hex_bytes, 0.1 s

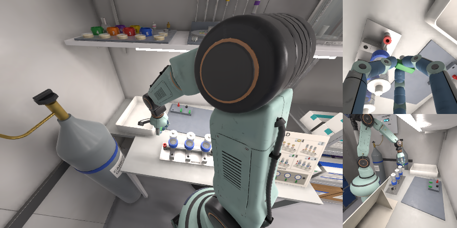R -61 519 413, 2 99 17, 17 -17 97, 11, tips 0 -14 146, 12 6 146, -12 6 145. Base. Camera 724, 0 69 72, 100 0 0

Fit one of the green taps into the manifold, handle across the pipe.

7986ED8507EA8057ECFFF800800800800800800800800800800800800
